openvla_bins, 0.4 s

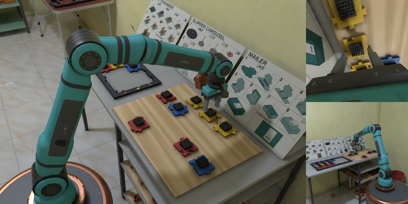R 270 22 1285, -2 77 63, -87 31 -40, 58. Camera 893, 2 -77 -63

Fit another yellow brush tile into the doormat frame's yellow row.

128 144 141 128 128 128 135
